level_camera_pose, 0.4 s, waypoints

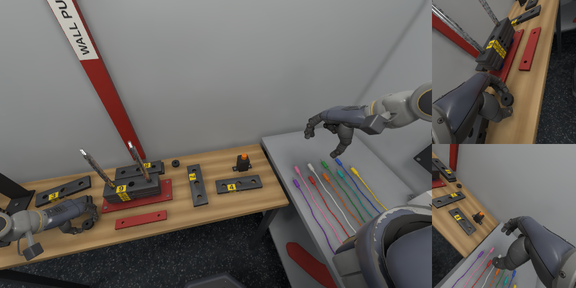R 284 363 332, 0 100 0, -46 0 89, 64, tips 15 8 124, 24 86 125, 6 86 126, -10 40 66, -21 39 59. L -435 637 217, 1 100 0, -54 1 -84, 31, tips 15 -23 124, 24 -70 126, 6 -68 125, -10 -42 56, -22 -42 50. Base. Head -12 48. Camera 1416, 0 74 67, 100 0 0
R571591333500600500454500589064t500500500i500500500m500500500r500500500l500500500 L391659304501600500446501416031t500500500i500500500m500500500r500500500l500500500 B500500500 E500500

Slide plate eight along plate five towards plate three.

Rt499499500i500499500m500499500r500500499 L391659304501600500446501416068t500518500i500482500m500480500r500501508l500502506
